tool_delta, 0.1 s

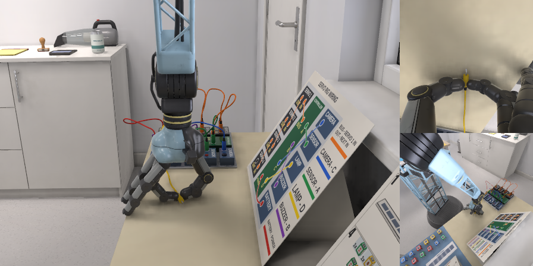R -56 461 863, -2 100 -1, -96 -2 -29, 2, tips 0 -15 156, 30 118 162, 0 11 158, -30 114 166. Base. Camera 463, -1 33 94, 100 2 0

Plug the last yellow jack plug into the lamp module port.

R499500495500500500498t500517491i500492506m500474483r500497503 B500500500
